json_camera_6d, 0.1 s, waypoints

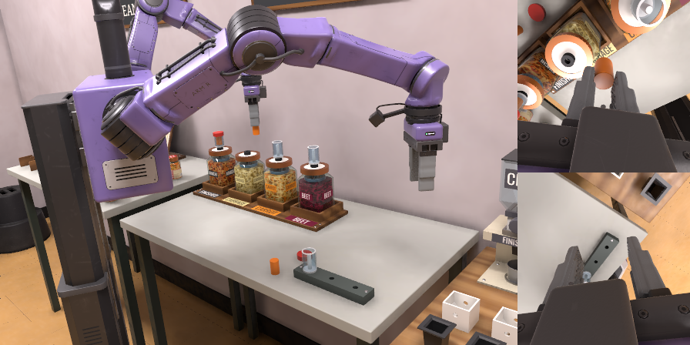R 331 15 944, 9 95 30, -3 31 -95, 51. L -13 -170 1551, 9 95 31, -4 31 -95, 22. Base. Camera 593, -9 -95 -30
{"right": {"position": [0.331, 0.015, 0.944], "rotation": [0.996, -0.076, -0.056, -0.031, 0.307, -0.951], "gripper": 0.051}, "left": {"position": [-0.013, -0.170, 1.551], "rotation": [0.996, -0.071, -0.061, -0.036, 0.311, -0.950], "gripper": 0.022}, "base": [0.000, 0.000, 0.000]}

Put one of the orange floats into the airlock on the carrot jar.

{"right": {"position": [0.330, 0.014, 0.944], "rotation": [0.995, -0.081, -0.060, -0.032, 0.309, -0.951], "gripper": 0.051}, "left": {"position": [-0.014, -0.171, 1.551], "rotation": [0.995, -0.075, -0.069, -0.043, 0.306, -0.951], "gripper": 0.014}, "base": [0.015, -0.001, -0.122]}
